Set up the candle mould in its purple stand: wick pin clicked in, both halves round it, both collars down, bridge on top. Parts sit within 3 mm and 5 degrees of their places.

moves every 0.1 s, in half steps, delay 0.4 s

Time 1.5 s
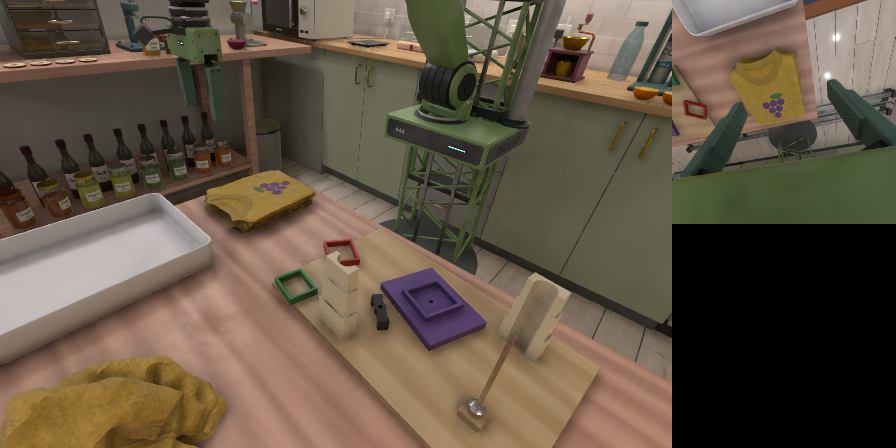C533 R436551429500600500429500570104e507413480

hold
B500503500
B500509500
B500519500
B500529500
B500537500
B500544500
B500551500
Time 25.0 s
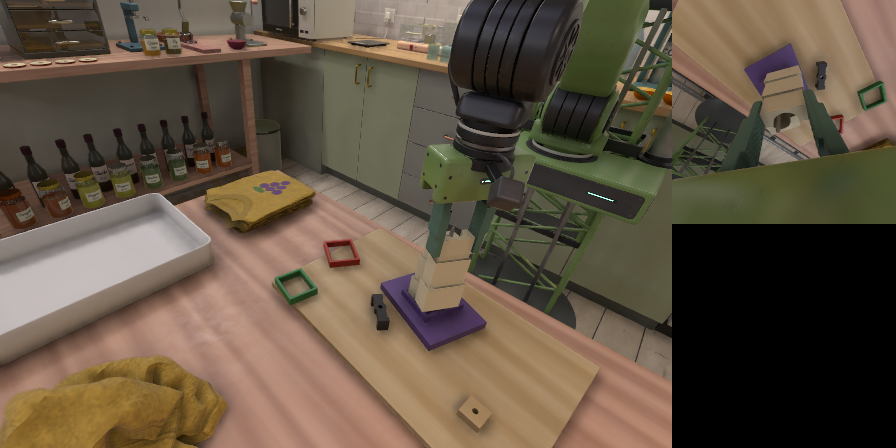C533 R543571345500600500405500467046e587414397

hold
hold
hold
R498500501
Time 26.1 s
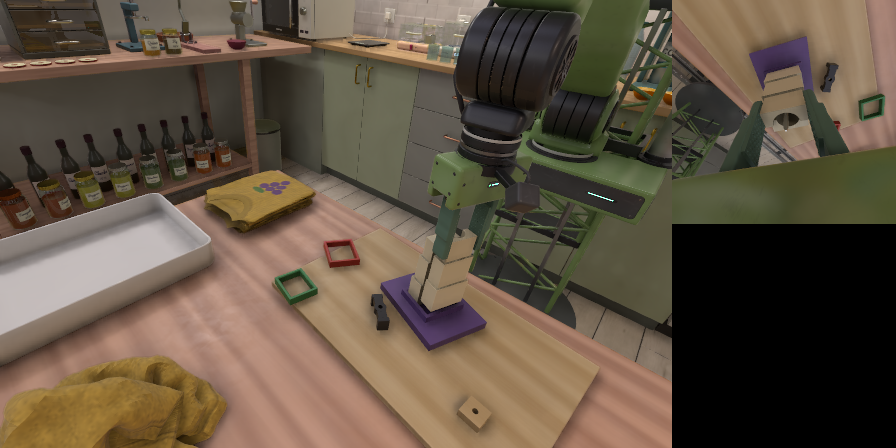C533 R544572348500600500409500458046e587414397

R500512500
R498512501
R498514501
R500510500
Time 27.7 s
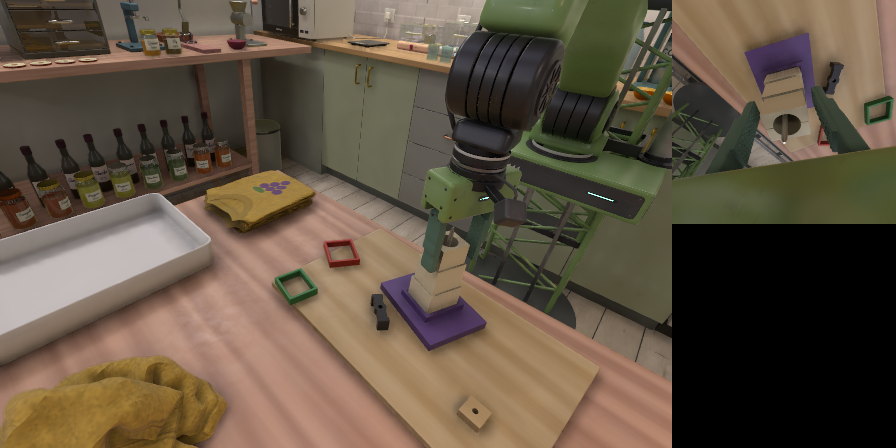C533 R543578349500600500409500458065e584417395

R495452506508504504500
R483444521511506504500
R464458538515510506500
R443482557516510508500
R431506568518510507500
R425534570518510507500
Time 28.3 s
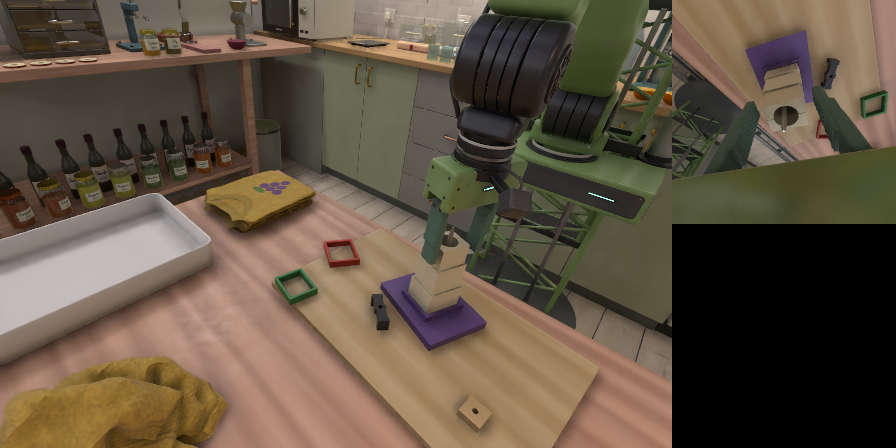C533 R543571350498600504408500460078e588413399

R429550565518508507500
R434562559519510505500
R436570555519510505500
R439572555518508507500
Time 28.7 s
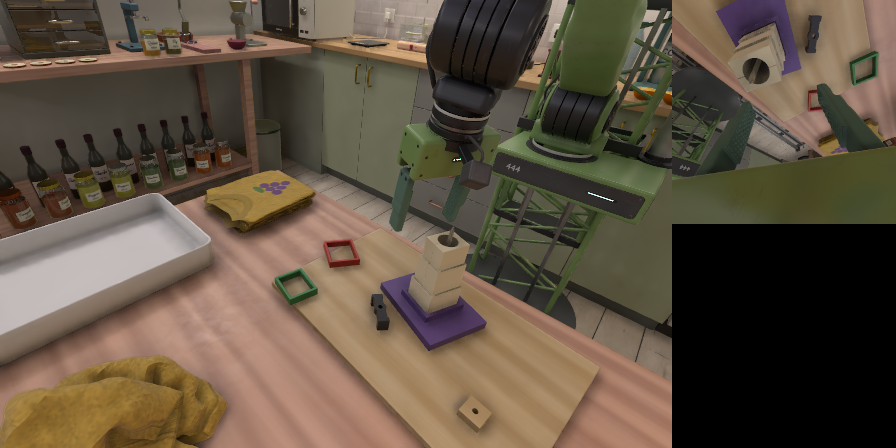C533 R530569363494598517405500468079e580415402

R440568554516508505500
R453560541514508505500
R469548529510506503500
R485526514506502501500
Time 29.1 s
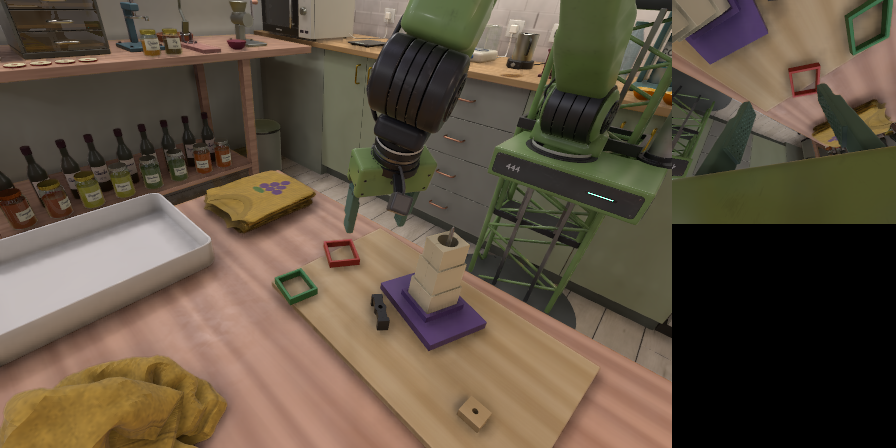C533 R515583376492595530403500475079e565427398

hold
hold
hold
hold
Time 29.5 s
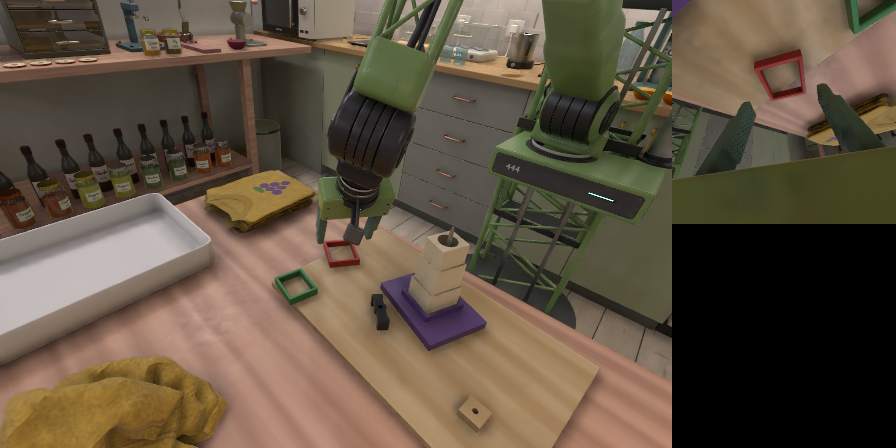C533 R506595385492592539402501480079e555436395

R502512499
R503524498
R503530498
R502528499
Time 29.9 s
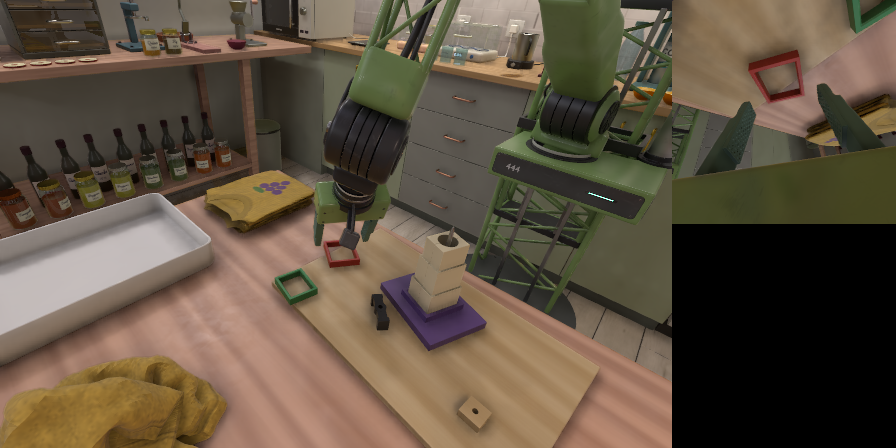C533 R506595385492592540402500480079e555436395

R500520500
R500510500
R500504500
hold
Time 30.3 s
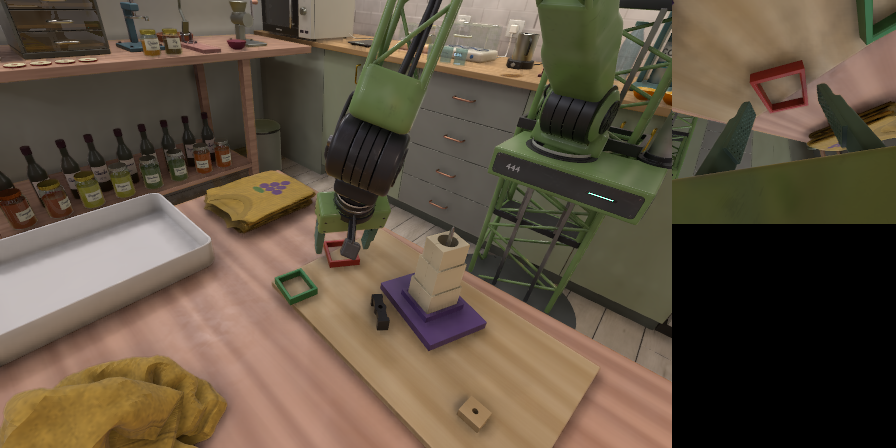C533 R506601384492591540402500480079e553440393

hold
R500500500501500502460
R500502500501500502460
R500502500500500500460
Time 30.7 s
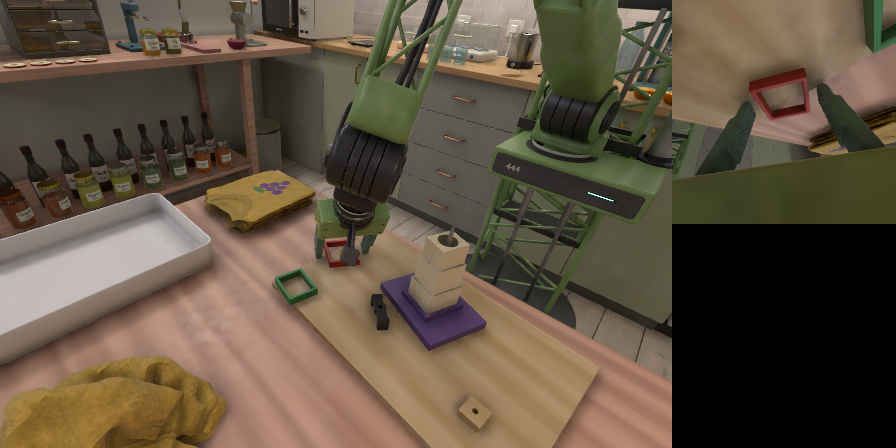C533 R506602384492591540402500480079e552441392

R500500500499500498460
R500500500500500500490
R500500500500500500490
R500500500500500500490
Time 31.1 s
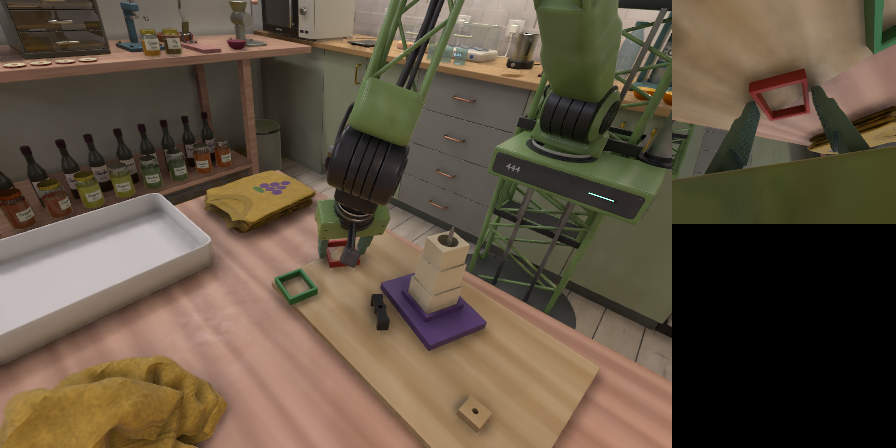C533 R506602384492591540402500479056e552441392

hold
hold
hold
R506476495500512500500
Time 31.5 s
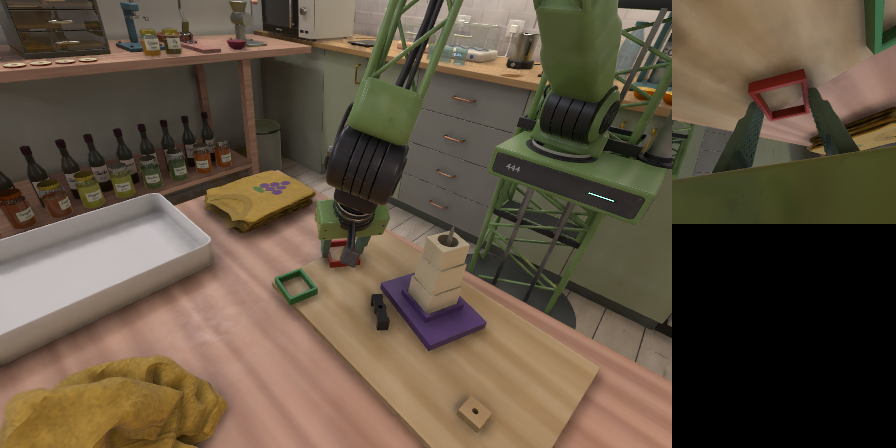C533 R506602384492591540402500479055e552441392

R515452491500526500500
R533432480500542500500
R546424467500554500500
R552418462500558500500
R552414462499558498500
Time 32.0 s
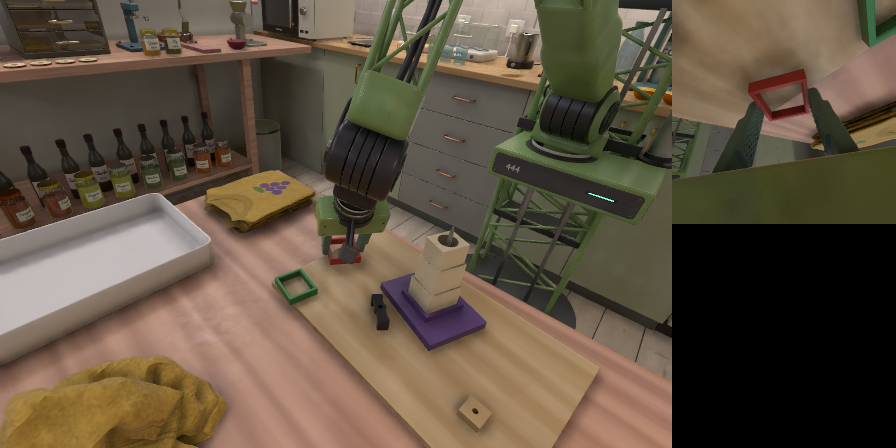C533 R508597383495591540401500489055e554438393

R549414462500558497500
R548412460500560497500
R553420454499560498500
R560430446500558500500
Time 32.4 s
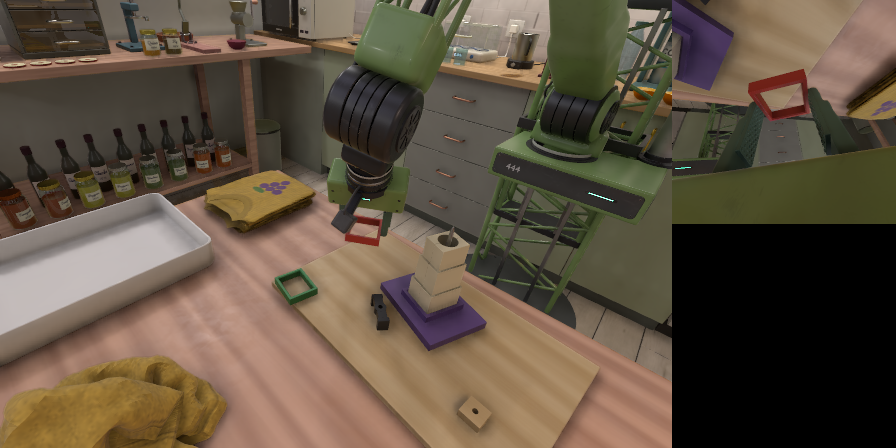C533 R518579375512592538405499531055e564429397

R567452436502558499500
R570476431500558497500
R559502442499546498500
R541518461499532498500
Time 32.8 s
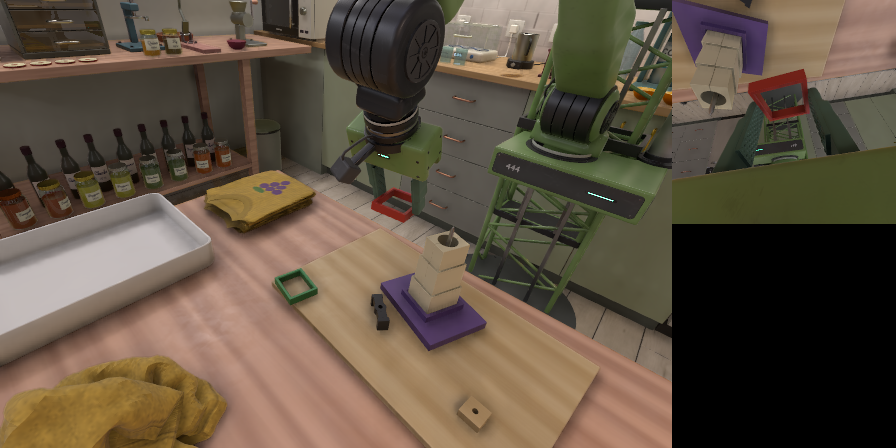C533 R532560363529592528432499573055e572420401

R520516480499518498500
hold
hold
hold
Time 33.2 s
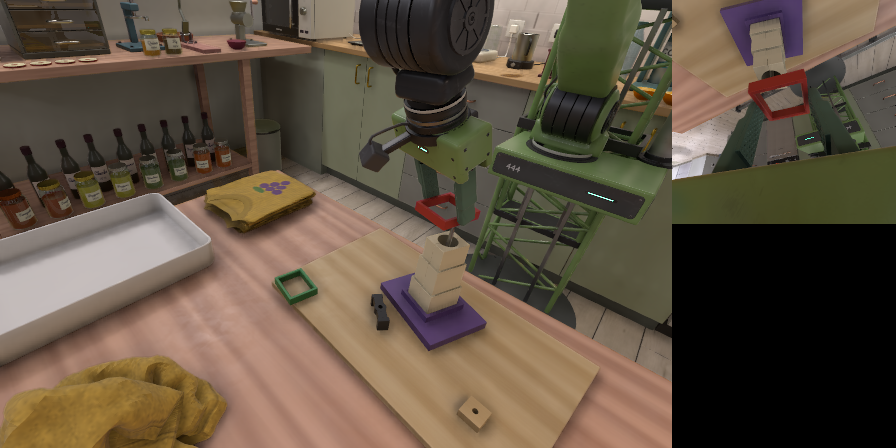C533 R543560353537591518456500590055e577419398

R500526500
R498552501
R497558500
R500548500
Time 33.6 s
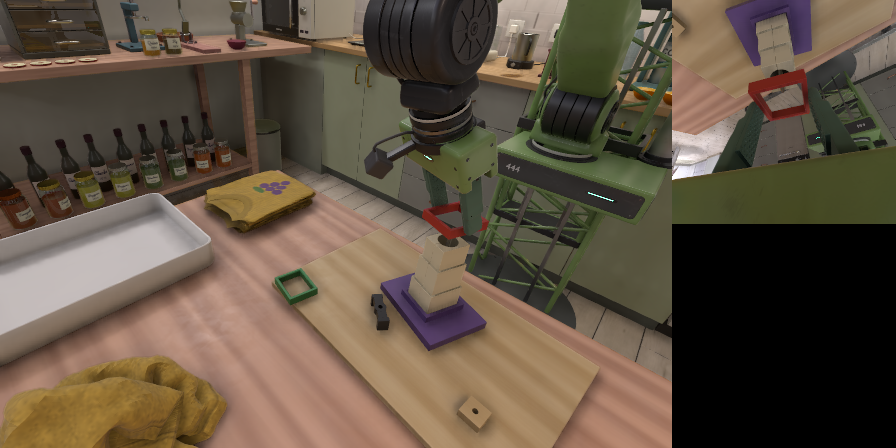C533 R543561352537591517458500591055e576419398

R499540498
R500532500
R500524500
R500520500
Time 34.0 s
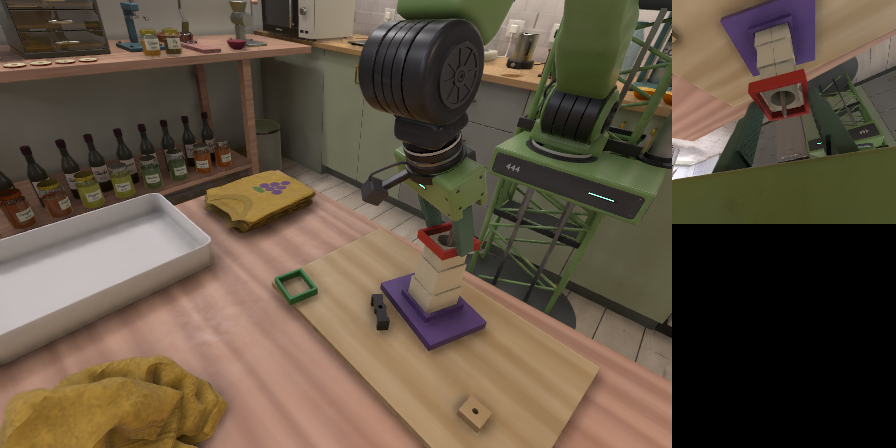C533 R543572352537591517458500591055e572425393

R500526500
R500536500
R500546500
R500546500
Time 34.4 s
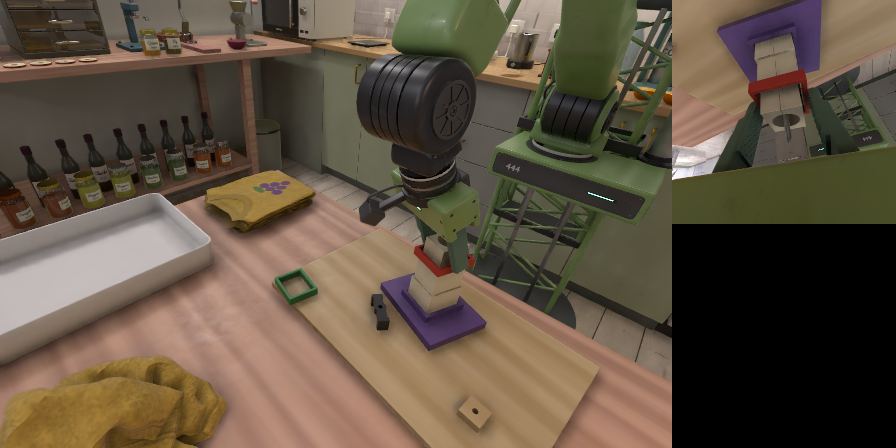C533 R543578352537591517458500591055e569428391

R500538500
R500530500
R500520500
hold
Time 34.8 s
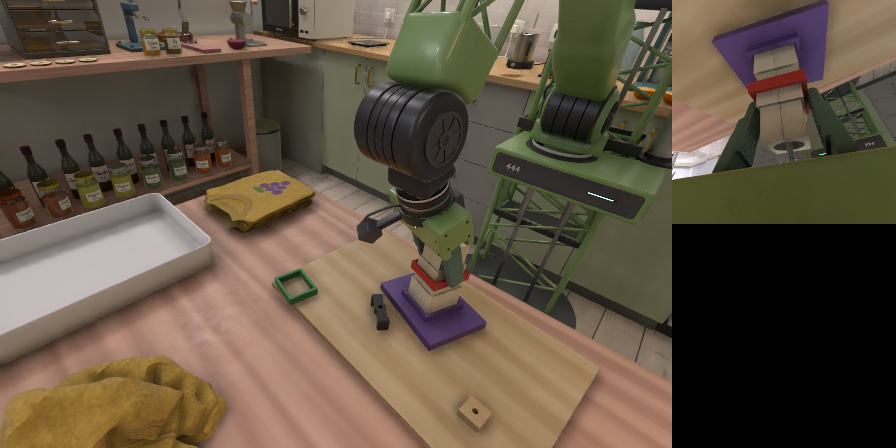C533 R543586352538591517458500591055e566433387

hold
R500510500500500503520
R500504500
R500496500
R500492500500500500500
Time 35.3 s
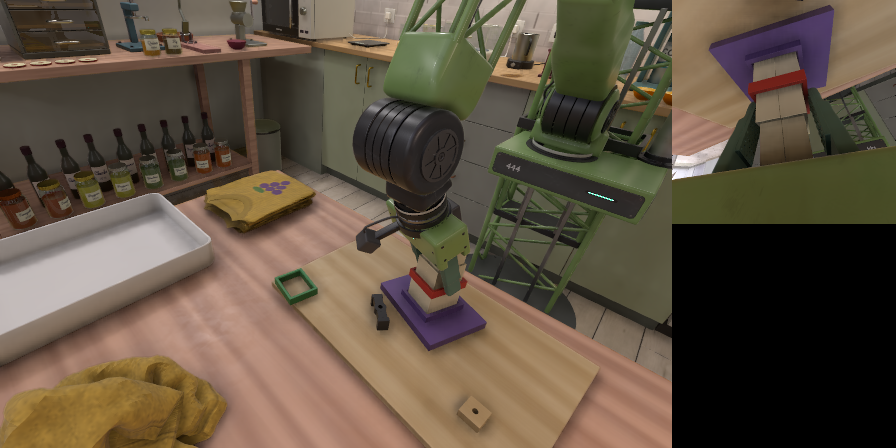C533 R543588352538591517458500591055e565434386

hold
hold
hold
hold
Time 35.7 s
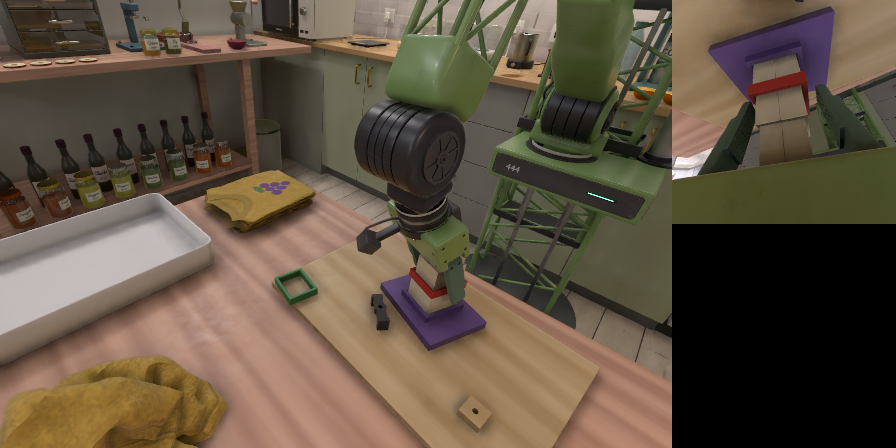C533 R543588352537591517458500591076e565434387

R499474498500500503505
R497444500498498507500
R493424501495496509500
R483422501494496512500
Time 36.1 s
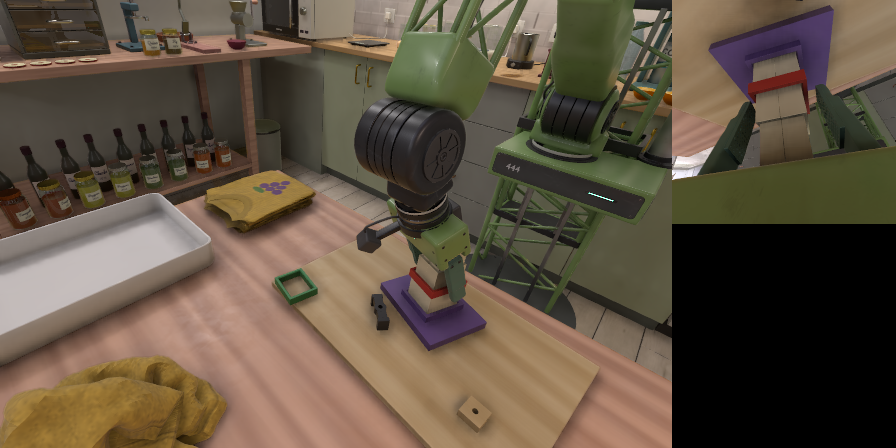C533 R543588352537591517458500591076e565434387

R460434503493496513500
R435454507493494513500
R411490509494494515500
R400518511494496515500
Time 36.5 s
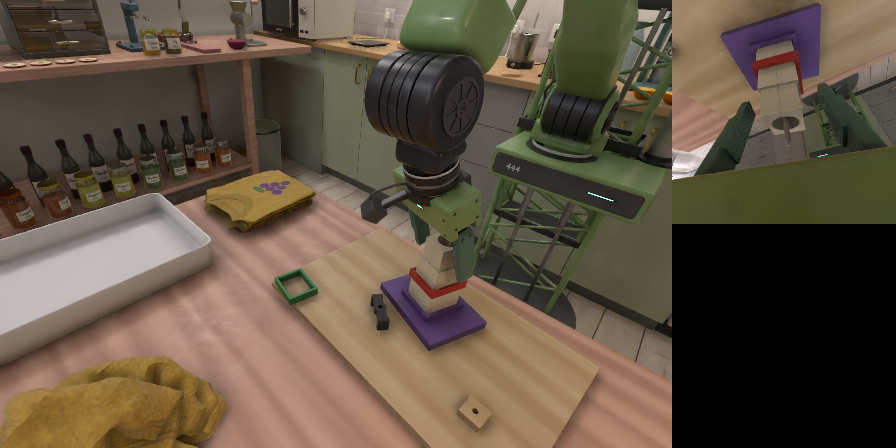C533 R541573352530594515456500590081e573424394

R396538512493496513500
R397548514491494515500
R404556516492494516500
R409564517492494516500
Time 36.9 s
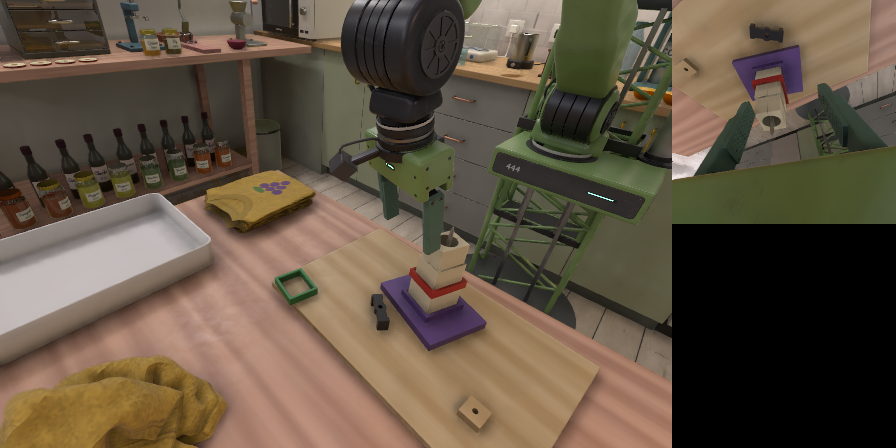C533 R523569354519598510453500588081e570423400

R413570514491496515500
R420570514493496513500
R437564511494496512500
R458550505496496508500
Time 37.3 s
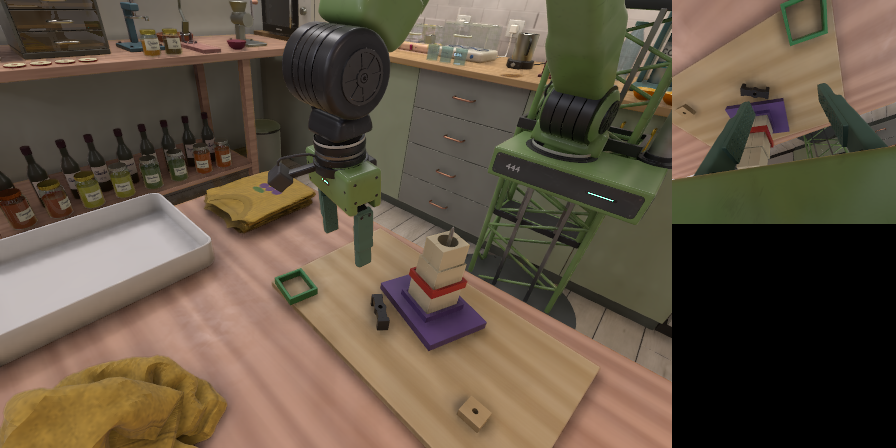C533 R502581357508600505449500586081e557431401

R480528503
R493512501498500501500
R500502500
hold
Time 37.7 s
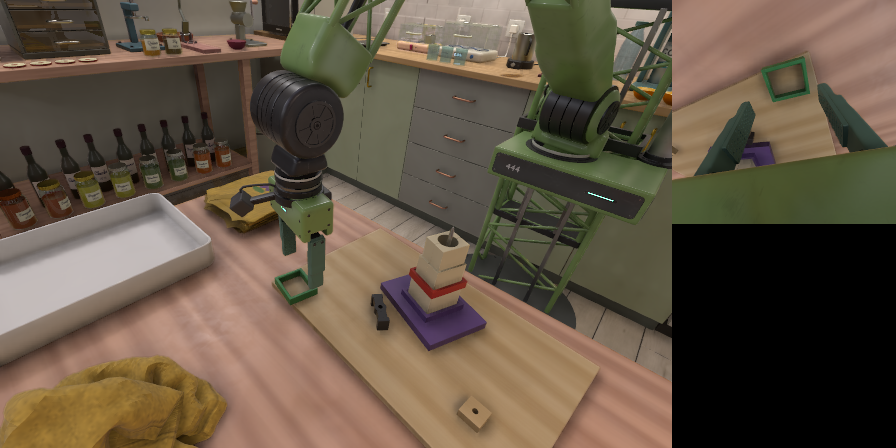C533 R488594360501600501446500584081e546441400

hold
hold
R500512500
R501524502
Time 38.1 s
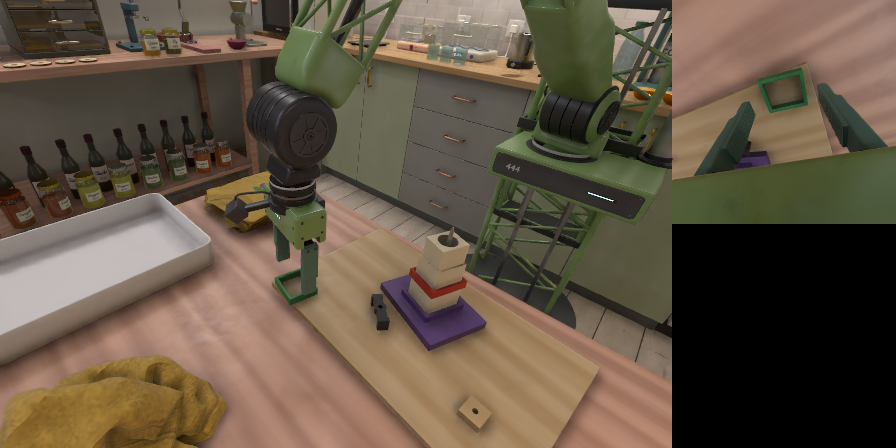C533 R487596360500600500446500584081e546441400

R500530500
R500526500
R500520500
R500512500
hold
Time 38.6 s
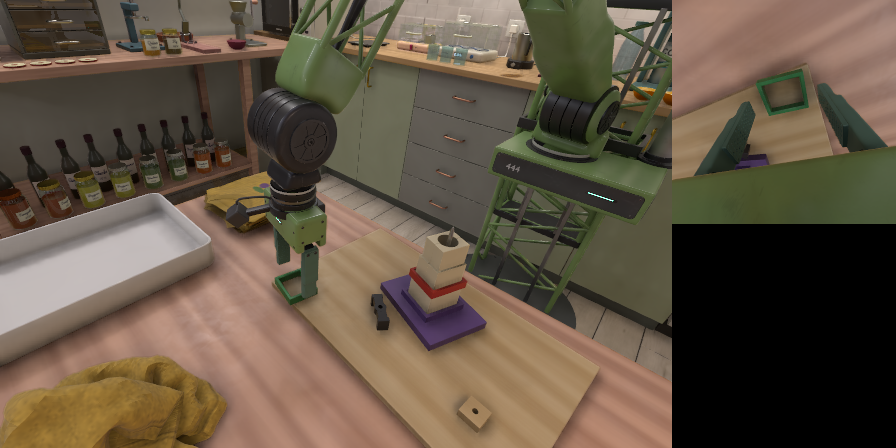C533 R487599360500600500446500584081e544444399

R500502500
R500502500500500500460
R500502500500500500460
R500500500500500500460
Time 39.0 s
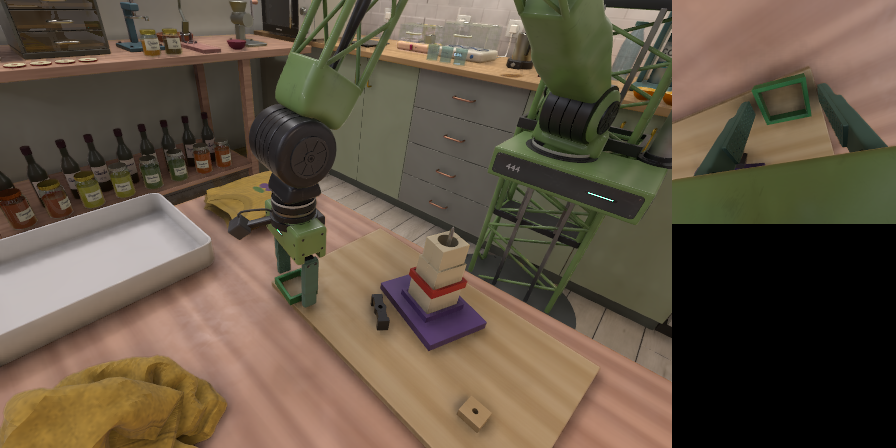C533 R487603360500600500446500584081e543446398

R500500500500500500460
R500500500500500500460
R500500500500500500490
R500500500500500500490
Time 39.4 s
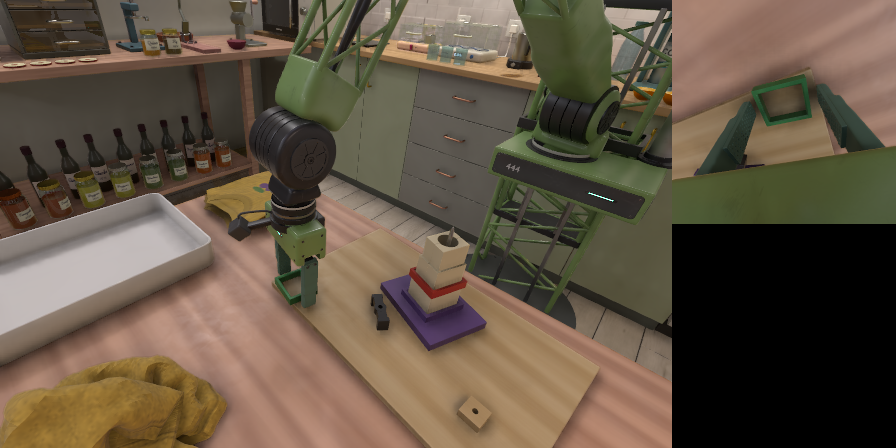C533 R487603360500600500446500584061e542446398

R500500500500500500490
hold
hold
hold
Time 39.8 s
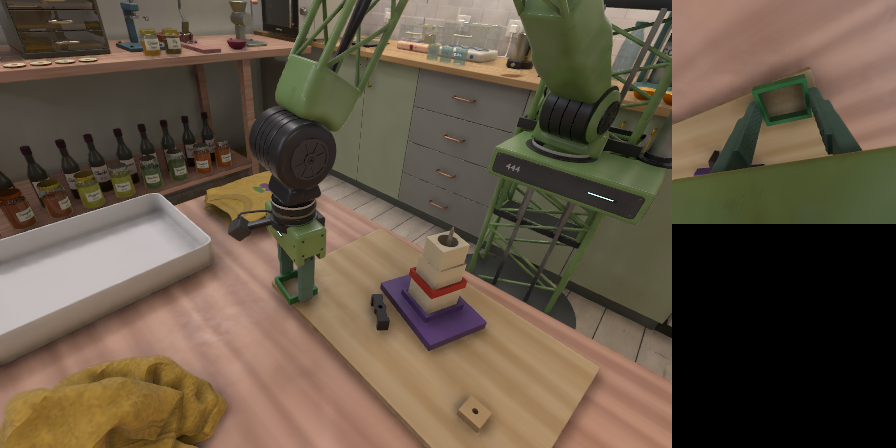C533 R487603360500600500446500584057e542446398

hold
R506480498500490500500
R516456498500478500500
R538440496500464500500
R557436492500454500500
R568434490500448500500
R573434489500446500500
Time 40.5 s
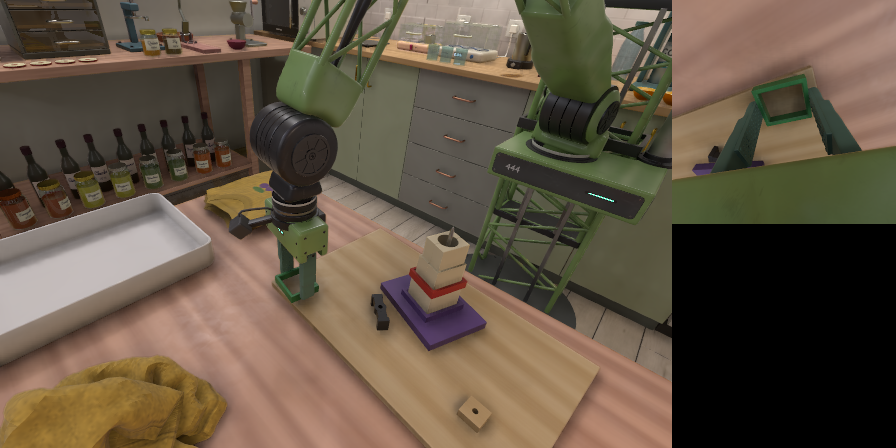C533 R489598360500600500440500580057e545443399

R570432489500446500500
R567428489502446499500
R565430490502446499500
R565432490500446500500
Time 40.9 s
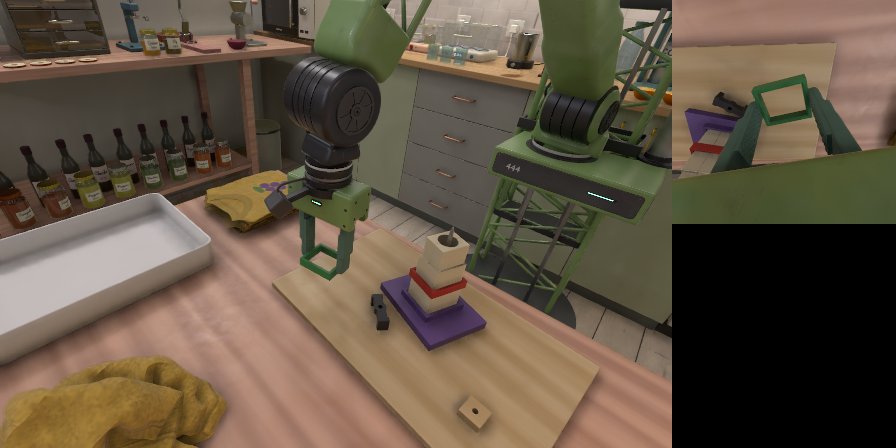C533 R503584358500600500414500551057e559429401

R571436491500446500500
R577444488502446499500
R586464487502446499500
R586480487500450497500
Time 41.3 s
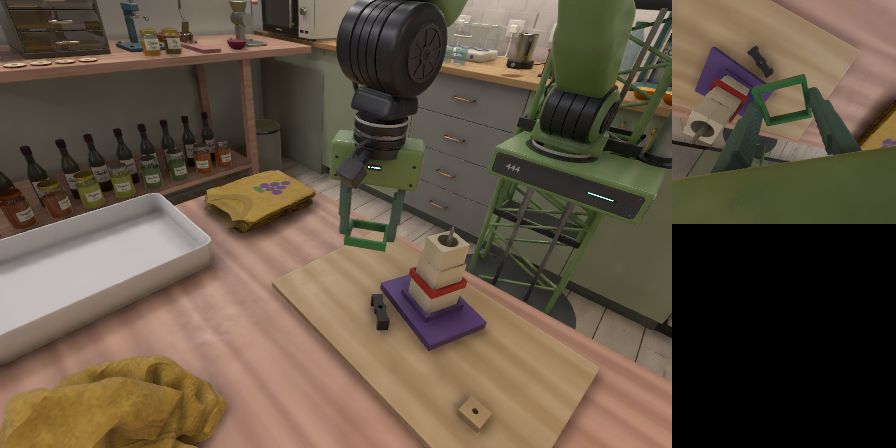C533 R518568355499600500401499511057e574417405

R568502490499460498500
R546518495500474500500
R523514497500488500500
R507504499
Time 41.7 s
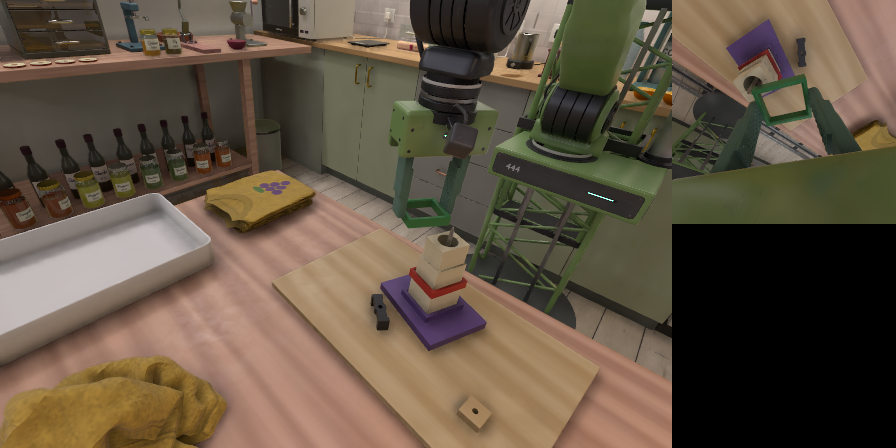C533 R538559352500600500406500467057e588409407

hold
hold
R499516498
R498530497
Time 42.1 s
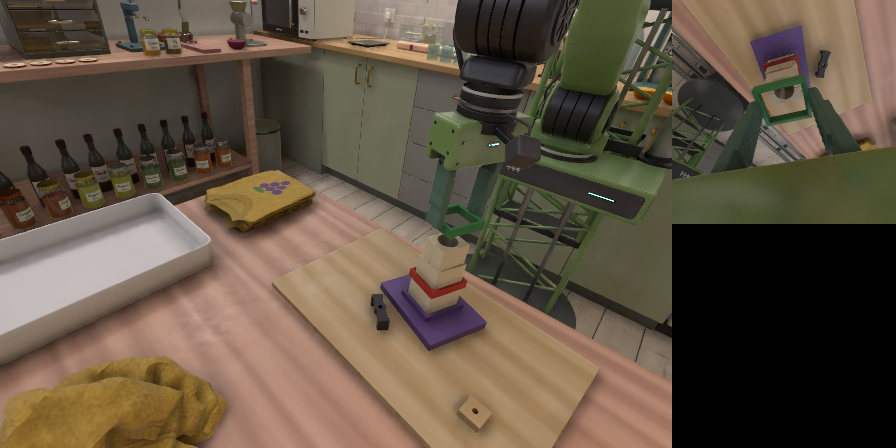C533 R542562352499600500409499459057e591408405

R498532497
R500524500500498500500
R501520502
R500518500
